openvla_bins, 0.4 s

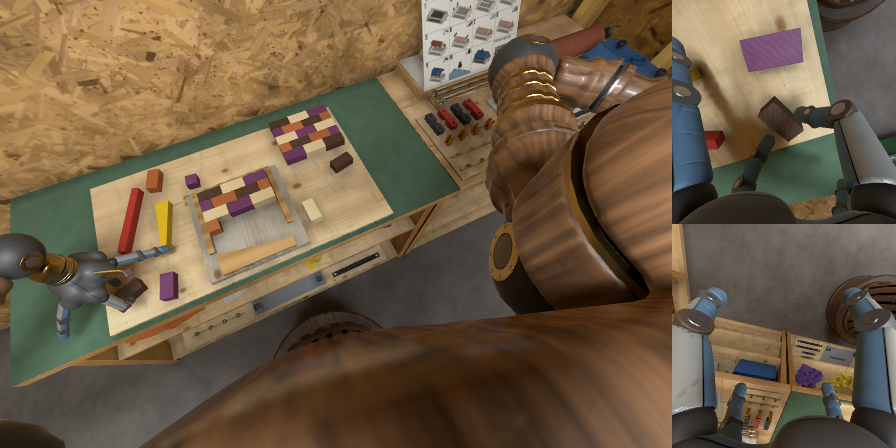R 680 31 656, 0 42 91, -100 -8 4, 195, tips 0 -110 179, 109 0 179, 0 109 179, -109 0 179. L -563 176 769, 1 42 91, 75 59 -28, 47, tips 0 33 178, 146 0 158, 0 -34 179, -145 0 158. Base. Camera 836, 0 -42 -91

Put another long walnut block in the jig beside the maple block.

128 128 128 128 128 128 255 128 128 128 128 128 128 128 128 128 128 128 128 128 131 136 128 130 131 62 128 128 128 128 128 128 128 128 128 128 128 128 128 128 128
